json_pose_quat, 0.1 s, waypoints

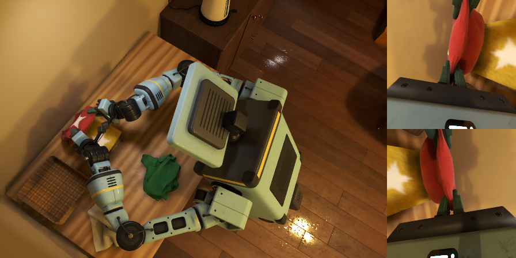R 723 82 177, 83 17 -53, 54 1 84, 8. L 736 190 176, 78 -35 -52, -52 11 -85, 8. Base. Camera 224 475 1412, 6 -38 -92, -92 -38 10
{"right": {"position": [0.723, 0.082, 0.177], "rotation": [0.286, 0.586, 0.649, 0.393], "gripper": 0.008}, "left": {"position": [0.736, 0.190, 0.176], "rotation": [0.241, -0.514, 0.705, -0.424], "gripper": 0.008}, "base": [0.000, 0.000, 0.000]}

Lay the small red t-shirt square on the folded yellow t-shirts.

{"right": {"position": [0.700, 0.085, 0.153], "rotation": [0.272, 0.589, 0.655, 0.388], "gripper": 0.004}, "left": {"position": [0.713, 0.193, 0.153], "rotation": [0.230, -0.525, 0.705, -0.417], "gripper": 0.006}}
